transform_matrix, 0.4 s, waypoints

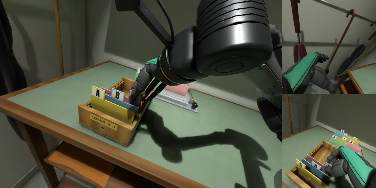R 487 -190 109, 29 20 -94, 77 -63 10, 4, tips 16 37 125, 21 57 126, 4 55 126, -12 52 122, -27 52 109. L 365 320 294, 51 -58 -63, -75 -67 1, 96, tips 15 12 123, 21 -106 124, 4 -106 125, -13 -107 122, -28 -104 102. Base. Head -33 9. Camera 283 -50 259, 68 -54 -50, -49 -84 24
right matrix: 0.572 0.769 0.286 0.487 0.750 -0.631 0.197 -0.190 0.332 0.102 -0.938 0.109; gripper: 0.004; thumb: 0.016 0.037 0.125; index: 0.021 0.057 0.126; middle: 0.004 0.055 0.126; ring: -0.012 0.052 0.122; little: -0.027 0.052 0.109
left matrix: 0.431 -0.746 0.508 0.365 -0.466 -0.666 -0.582 0.320 0.773 0.014 -0.635 0.294; gripper: 0.096; thumb: 0.015 0.012 0.123; index: 0.021 -0.106 0.124; middle: 0.004 -0.106 0.125; ring: -0.013 -0.107 0.122; little: -0.028 -0.104 0.102
base: 0.000 0.000 0.000
head: -0.575 0.149

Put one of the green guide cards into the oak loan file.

right matrix: 0.572 0.769 0.286 0.487 0.750 -0.631 0.197 -0.191 0.332 0.102 -0.938 0.109; gripper: 0.016; thumb: 0.015 0.032 0.125; index: 0.021 0.062 0.126; middle: 0.004 0.062 0.125; ring: -0.012 0.063 0.122; little: -0.028 0.064 0.110
left matrix: 0.430 -0.746 0.508 0.365 -0.466 -0.666 -0.583 0.320 0.773 0.014 -0.634 0.294
base: 0.000 0.000 0.001
head: -0.573 0.149
